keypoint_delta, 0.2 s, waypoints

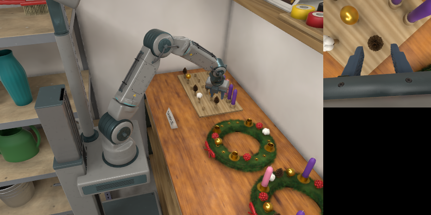R 284 801 1136, 16 94 30, 89 0 -45, 45. Base. Camera 909, -1 61 79, 100 2 0

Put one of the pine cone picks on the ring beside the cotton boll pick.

R500509502500500500500500500 B500500500
